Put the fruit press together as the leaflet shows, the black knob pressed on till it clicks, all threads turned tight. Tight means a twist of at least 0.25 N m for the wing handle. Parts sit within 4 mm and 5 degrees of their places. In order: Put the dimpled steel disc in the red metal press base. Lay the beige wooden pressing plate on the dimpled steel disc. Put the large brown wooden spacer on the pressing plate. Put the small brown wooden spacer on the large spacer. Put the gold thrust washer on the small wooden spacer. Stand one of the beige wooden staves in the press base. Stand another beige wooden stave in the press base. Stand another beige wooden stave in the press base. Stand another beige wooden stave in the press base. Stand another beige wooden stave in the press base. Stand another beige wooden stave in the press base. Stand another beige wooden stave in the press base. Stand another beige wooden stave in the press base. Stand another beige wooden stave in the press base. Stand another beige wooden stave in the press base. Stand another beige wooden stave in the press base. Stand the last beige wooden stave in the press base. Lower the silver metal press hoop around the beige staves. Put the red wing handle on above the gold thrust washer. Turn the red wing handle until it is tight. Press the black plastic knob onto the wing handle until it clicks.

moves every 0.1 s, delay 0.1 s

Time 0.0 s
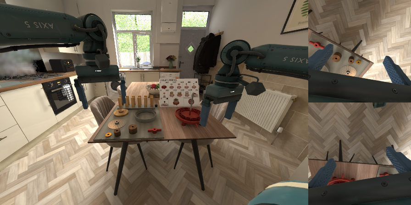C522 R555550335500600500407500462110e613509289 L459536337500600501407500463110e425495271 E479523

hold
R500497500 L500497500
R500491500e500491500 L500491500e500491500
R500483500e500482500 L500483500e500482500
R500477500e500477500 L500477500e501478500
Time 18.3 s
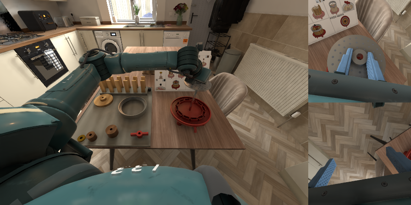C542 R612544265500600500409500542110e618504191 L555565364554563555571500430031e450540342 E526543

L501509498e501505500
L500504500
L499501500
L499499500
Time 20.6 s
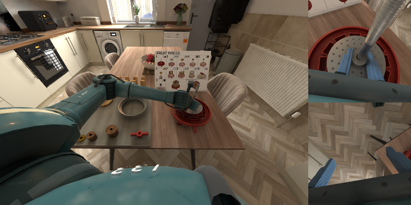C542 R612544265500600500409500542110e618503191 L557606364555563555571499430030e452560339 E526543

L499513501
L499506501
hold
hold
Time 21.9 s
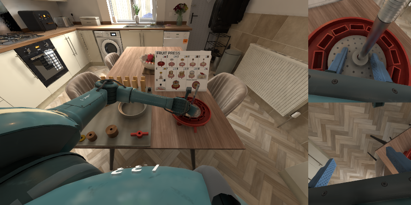C542 R612544265500600500409500542110e618503191 L556612363554564555571500430051e452563338 E526543

L471480486e470489502
L461481491500500500512e461487500
L453486499
L449490506
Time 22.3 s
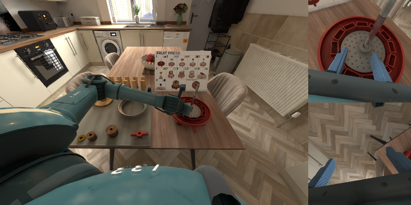C542 R612544265500600500409500542110e618503191 L544604358554563555571500430051e440559339 E526543

L449494510
L449497512e448487482
L449498512e450486478
L449498512e453484475
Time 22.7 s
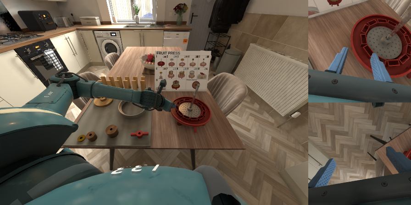C542 R612544265500600500409500542110e618503191 L522601362554563555571500430051e417554333 E526543

L449500512
L449500513
L449502512
L449502512
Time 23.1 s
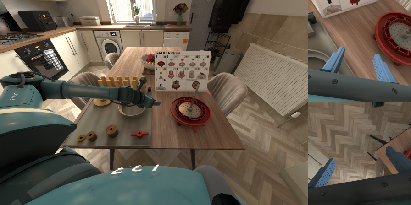C542 R612544265500600500409500542110e618503191 L499601367554563555571500430063e398548320 E526543

L449503512
L449503512
L449504513
L449505513
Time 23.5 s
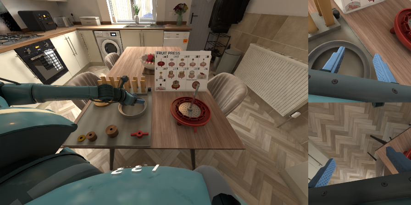C542 R612544265500600500409500542110e618503191 L477602372554563555571500430063e385543305 E526543

L449506512499501500500
L451505512
Re500500500 L453505512e492498482
L453507511e494501485
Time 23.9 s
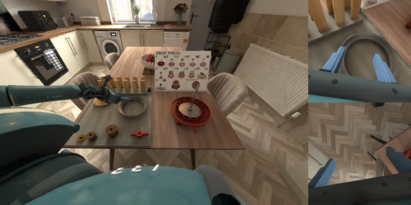C542 R612544265500600500409500542110e618503191 L455604378555563555571499430063e380540295 E526543

L452507511e495503488
Re500501500 L450509511e496505490
L451508512
L451508511
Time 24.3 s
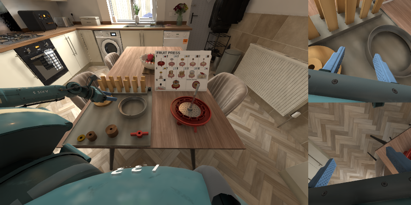C542 R612543265500600500409500542110e618503191 L433607383554564555571500430063e377541289 E526543

L454509510
L461508510
L472506507
L482504504
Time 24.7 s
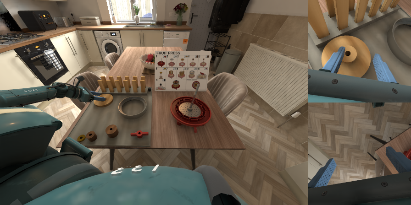C542 R612544265500600500409500542110e618503191 L413611388554564555571500430063e378543290 E526543

L492501502
hold
hold
hold
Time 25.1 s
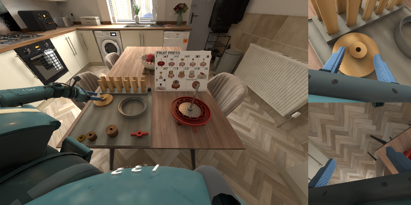C542 R612544265500600500409500542110e618503191 L408612389554564555571500430063e378543291 E526543

hold
hold
L500501500
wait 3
L502505504
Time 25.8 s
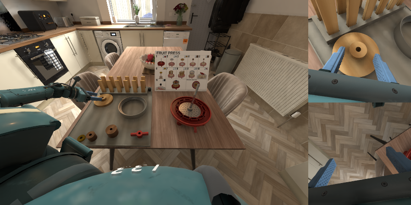C542 R612544265500600500409500542110e618503191 L408612389554564555571500430063e378543291 E526543

L505509507
L507511510
L507512510
L507510508
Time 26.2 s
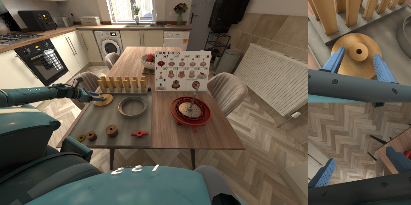C542 R612544265500600500409500542110e618503191 L410615392554564555571500430063e380543296 E526543

L506507506
L503504503
hold
hold
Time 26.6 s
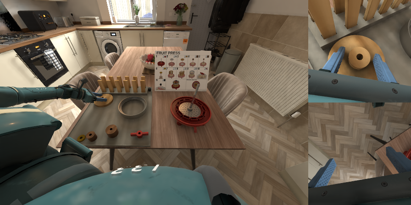C542 R612544265500600500409500542110e618503191 L412618394554564555571500430063e382543300 E526543

L500500500500501500460
L500500500500501500460
L500500500500500500460
L500500500500500500460
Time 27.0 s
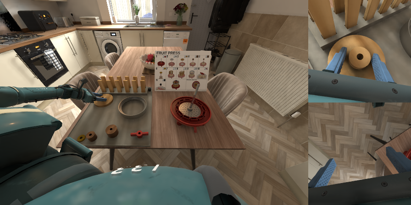C542 R612544265500600500409500542110e618503191 L412618394554564554571500429051e382543300 E526543

L500500500500500500460
L500500500500500500490
L500500500500500500490
L500500500500500500490
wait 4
L501489500
L504478498
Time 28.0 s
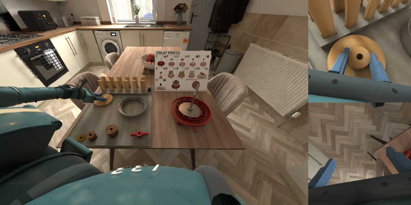C542 R612544265500600500409500542110e618503191 L412618394554564554571500429043e382543300 E526543

L515470490
L527468480
L533467476
L536469474
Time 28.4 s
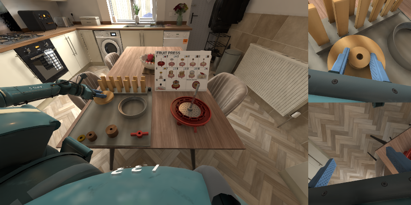C542 R612544265500600500409500542110e618503191 L419607390554564555571500429043e378542291 E526543

L538471474
L539472475
L540472476
L541472477500500500500
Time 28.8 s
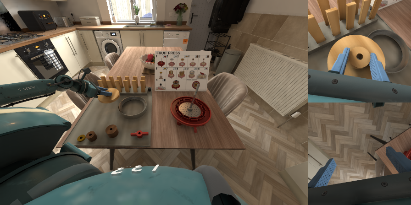C542 R612544265500600500409500542110e618503191 L435594379554564555571501429043e375538282 E526543

L543472480
L544473482e502501508
L545474485e503505514
L546474488e506506523
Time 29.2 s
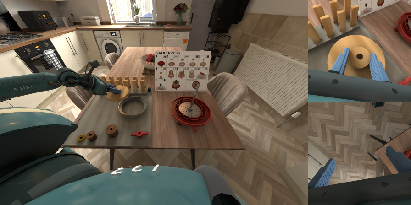C542 R612544265500600500409500542110e618503191 L454582369554564554570501429043e375536282 E526543

L547476490
L548476493
L549477497
L550478501500500499500
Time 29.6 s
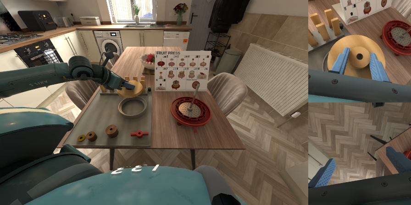C542 R612544265500600500409500542110e618503191 L474571365554564554570501429043e380539295 E526543

L550479505
L550480507e539501549
L550482511e543497546
L550485515
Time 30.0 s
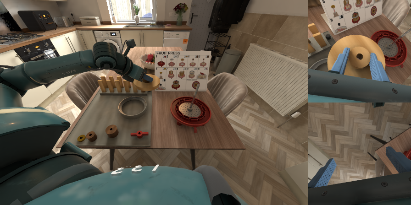C542 R612544265501600500409500542110e618503191 L496562366555564554570500429043e394541317 E526543

L548487519
L547488521
L545495521
L541502519
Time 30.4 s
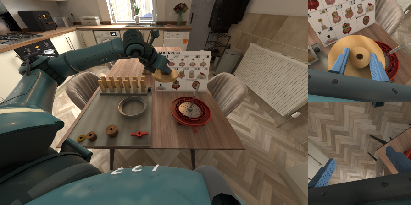C542 R612544265500600500409500542110e618503191 L518556374555564554570500429043e415540333 E526543

L527509513
L512513506
L503510502
L500504501
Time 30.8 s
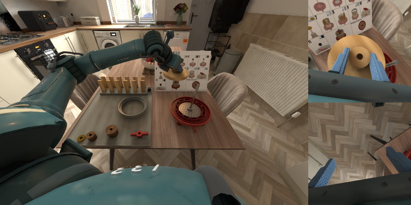C542 R612544265500600500409500542110e618503191 L530559380555564554570500429043e427541338 E526543

hold
hold
L509500493e508495503
L521500486
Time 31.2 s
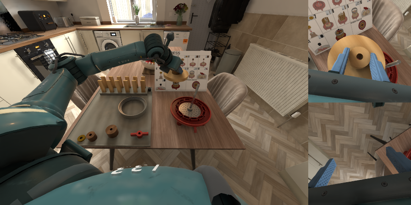C542 R613544265500600500409500542110e618503191 L531560380555564554570500429043e427542338 E526543

L533499479
L539500474
L540500473
L537501475
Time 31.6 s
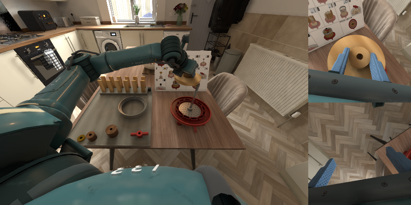C542 R612544265500600500409500542110e618503191 L546560370555564554570500429043e439540341 E526543

L526504482
L515507490
L506508496
L502508498
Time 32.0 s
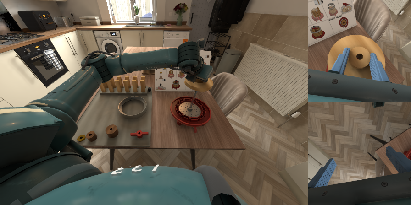C542 R612544265500600500409500542110e618503191 L556563363555564554570500429043e451541342 E526543

L500506499
hold
hold
L500502499
L500497499
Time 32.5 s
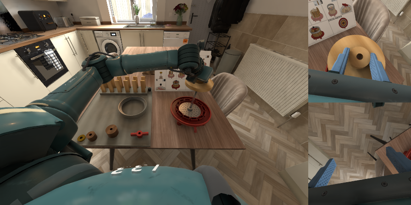C542 R613544265500600500409500542110e618503191 L556563363555563555570500429043e451542342 E526543

hold
L500497500
hold
hold
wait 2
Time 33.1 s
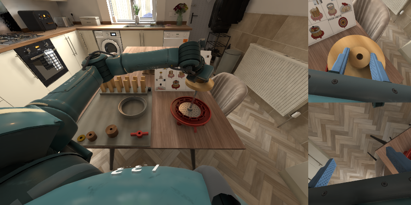C542 R612544265500600500409500542110e618503191 L556562363555564554570500429043e452541342 E526543

L499502499
L499504499e498499500
L499506499
L499506500
hold
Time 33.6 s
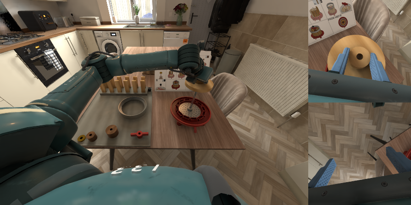C542 R613544265500600500409500542110e618503191 L556563363555563554570500429043e451541342 E526543

L499504500
hold
hold
L499510500
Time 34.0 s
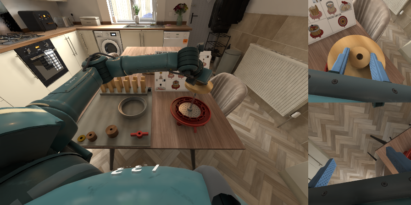C542 R612544265500600500409500542110e618503191 L556565363555563554570500429043e451542342 E526543

L499523500
L499537500
L499547500
L499552500e499524497
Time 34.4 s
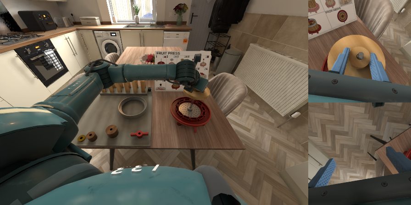C542 R612544265500600500409500542110e618503191 L556577363555564554570499429043e451547342 E526543

L499552500e500524496
L499549500e499522496
L499537499
L499525499
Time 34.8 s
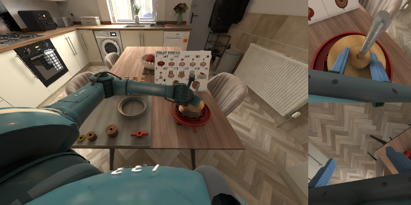C542 R612544265500600500409500542110e618503191 L556598363556563554570499429043e450557340 E526543

L499517499
L498508500
hold
L498500500499499501500
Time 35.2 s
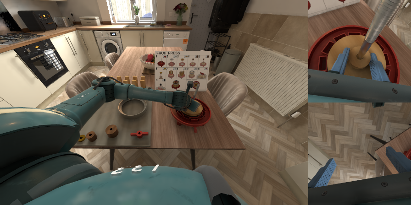C542 R612544265500600500409500542110e618503191 L556604363556563554570499429043e450562339 E526543

hold
hold
L499501500500500501519
hold
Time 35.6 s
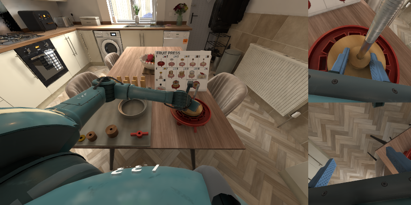C542 R612544265500600500409500542110e618503191 L556604363555564554570499429043e451562339 E526543

hold
L499500500
hold
hold
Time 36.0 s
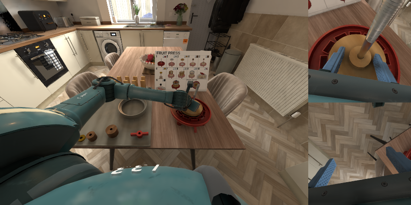C542 R612544265500600500409500542110e618503191 L556604363555564554570499429062e451562339 E526543

L499499499
L495493494
L488487489
L477483483
L465484480499501500512
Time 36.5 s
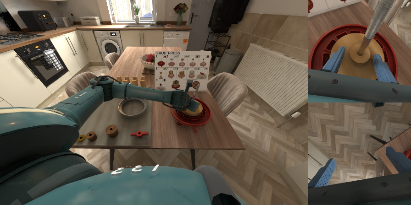C542 R612544265500600500409500542110e618503191 L553601360555564554570500429062e448561339 E526543

L457491481499505501500e455489496
L453498483498510502500e447486491
L451503484497512503500e442486485
L450506485497512504500e442485480
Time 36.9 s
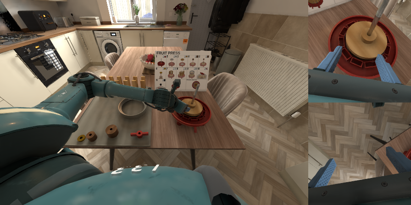C542 R612544265500600500409500542110e618503191 L536597352558565549565499424074e429556337 E526543

L450508486498512504500
L449509487498512503500
L449508487498511503500
L450508487498511503500
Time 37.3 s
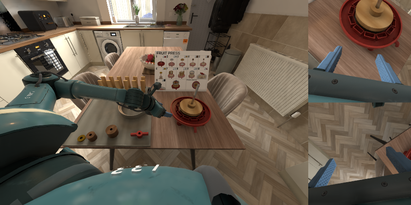C542 R612544265500600500409500542110e618503191 L514600346562570536550500414074e405550326 E526543

L450508487498511504500
L450508487498511504500
L449508487498511503500
L449508487499511503500
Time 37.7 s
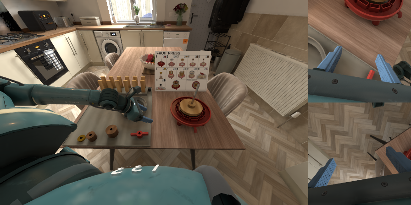C542 R612544265500600500409500542110e618503191 L491603340563574524536500407074e386544307 E526543

L449509488499512504500
L449509487499512504500e484491458
L449508487499511504500
L450508487500511504500
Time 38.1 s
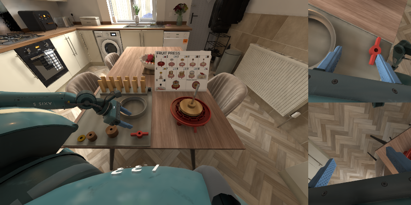C542 R612544265500600500409500542110e618503191 L469607335562577513520500402074e377538287 E526543

L452508488500511504500
L456507489499510503500
L467505492499508503500
L478503495500506502500
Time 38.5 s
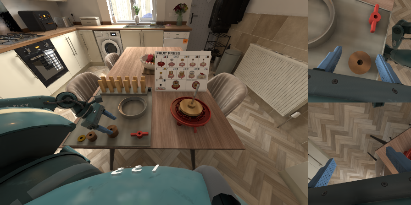C542 R612544265500600500409500542110e618503191 L448610330559580504506501400074e374536272 E526543

L489502498
hold
hold
hold
L500500500
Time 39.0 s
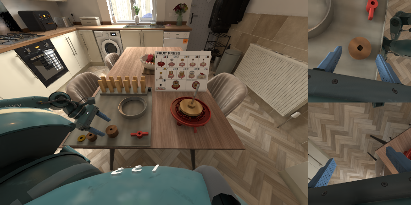C542 R612544265500600500409500542110e618503191 L442611328558581501500501400074e374535269 E526543

L502503500
L506509500500500501500
L510514500e501505512
L512515500
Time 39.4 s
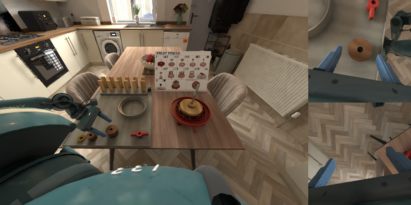C542 R612544265500600500409500542110e618503191 L444614328557582501500501400074e374535271 E526543

L511514500
L509512499
L505508500
L502503500
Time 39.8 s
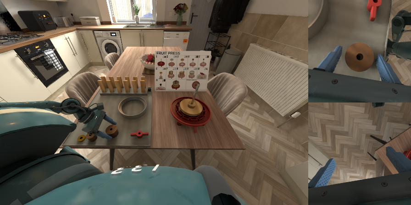C542 R612544265500600500409500542110e618503191 L448619328557582501500501400074e374537277 E526543

L500501500
hold
L500500500500500500460
L500500500500500500460
L500500500500500500460
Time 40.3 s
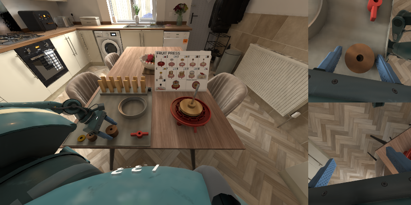C542 R612544265500600500409500542110e618503191 L448620328557582501500501400070e375537278 E526543

L500500500500500500460
L500500500500500500460
L500500500500500500490
L500500500500500500490
L500500500500500500490
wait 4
L500490500
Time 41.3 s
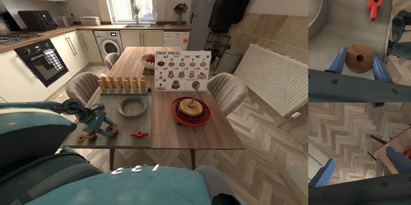C542 R612544265500600500409500542110e618503191 L448620328557582501500501400051e375537278 E526543

L503479501
L516473505
L530471510
L539472512
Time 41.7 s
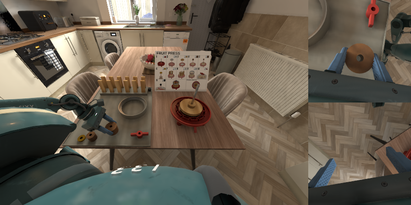C542 R612544265500600500409500542110e618503191 L451612329557582501500501400051e374536277 E526543

L543474513
L544474514
L544474514
L544475514
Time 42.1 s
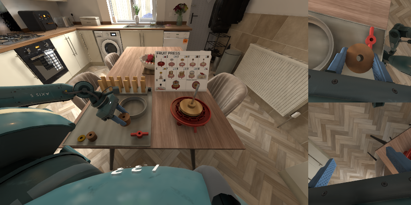C542 R612544265500600500409500542110e618503191 L469601335557582500500501400051e378539291 E526543

L544475514
L543475513
L543475514
Re500500501 L544475514e533496539
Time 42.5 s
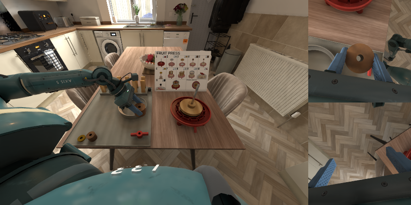C542 R612544265500600500409500542110e618503191 L488589340557582500500500400051e388542309 E526543

L544475514e535493536
L543475514e537492532
L543475513e538492529
L544475513e540490526
